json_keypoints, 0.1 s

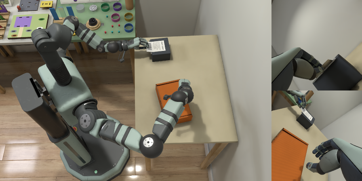R 529 -251 967, 6 6 -100, 64 76 9, 26, tips 12 20 105, 17 59 105, 3 59 105, -11 59 102. L 563 126 887, 75 -37 -54, -49 24 -84, 0, tips 13 -34 103, 15 -42 104, 3 -43 105, -11 -42 102. Base. Camera 66 -699 2155, 20 42 -88, 85 -52 -5
{"right": {"points": [521.8, -259.1, 1086.8, 514.6, -268.9, 965.2, 544.2, -233.9, 969.4], "thumb": [12.2, 20.1, 104.7], "index": [17.5, 58.8, 105.4], "middle": [3.1, 58.6, 105.0], "ring": [-10.5, 58.9, 102.4]}, "left": {"points": [472.7, 170.4, 952.2, 558.0, 128.1, 878.5, 567.7, 123.2, 895.3], "thumb": [13.1, -34.2, 103.2], "index": [15.0, -42.1, 104.1], "middle": [3.4, -43.0, 104.7], "ring": [-10.7, -41.7, 102.3]}, "base": [0.0, 0.0, 0.000]}

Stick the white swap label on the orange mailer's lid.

{"right": {"points": [521.6, -258.9, 1087.2, 514.4, -268.8, 965.6, 544.0, -233.6, 969.8], "thumb": [12.3, 19.8, 104.7], "index": [17.5, 58.9, 105.5], "middle": [3.1, 59.4, 105.2], "ring": [-10.5, 58.6, 102.4]}, "left": {"points": [469.9, 171.9, 961.4, 561.7, 126.0, 898.5, 569.8, 122.0, 916.3], "thumb": [15.0, -50.1, 96.2], "index": [17.0, -32.0, 99.3], "middle": [3.4, -37.0, 101.7], "ring": [-9.6, -35.9, 99.5]}, "base": [-0.1, 0.1, 0.000]}
